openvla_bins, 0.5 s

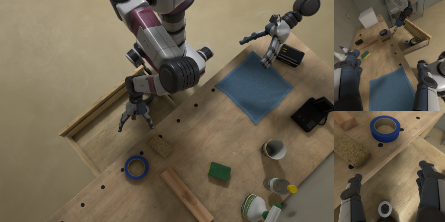R -147 73 1112, -7 81 58, -100 -2 -10, 126, tips 0 -75 145, 23 74 146, 0 73 146, -23 74 147. L 350 -238 935, -69 63 35, -37 -72 58, 126, tips 0 76 145, 23 -74 147, 0 -74 147, -23 -74 147. Camera 1306, -1 -20 -98

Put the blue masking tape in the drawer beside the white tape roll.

128 210 82 124 133 167 255 128 128 128 128 128 128 128 129 128 128 128 128 128 128 128 128 128 128 255 128 128 128 128 128 128 128 128 128 128 128 128
